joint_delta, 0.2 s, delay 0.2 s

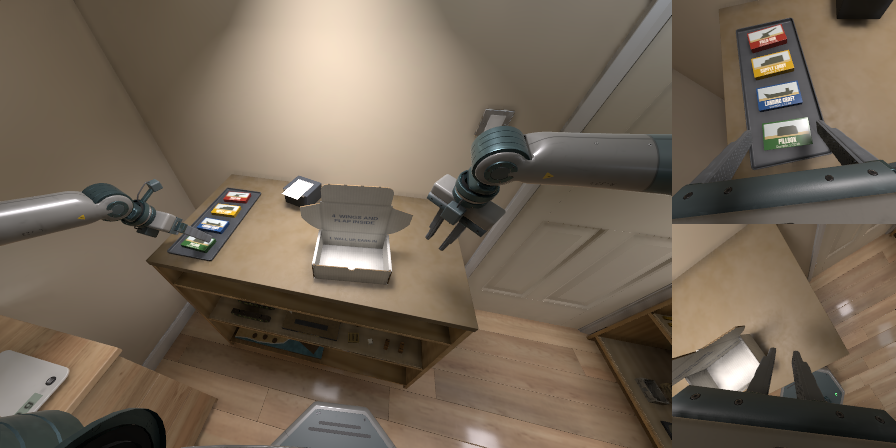R joints 105 48 -101 127 -93 81 -56, 532 -210 189, 19 1 -98, -70 -70 -14, 30. L joints 104 80 -123 103 -100 44 -163, 596 542 59, 44 -9 -89, -19 -98 0, 118. Torso joints 747. Base. Camera 136 9 615, 71 7 -70, 10 -100 0

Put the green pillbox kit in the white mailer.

L456485491491466448529500 B500500500
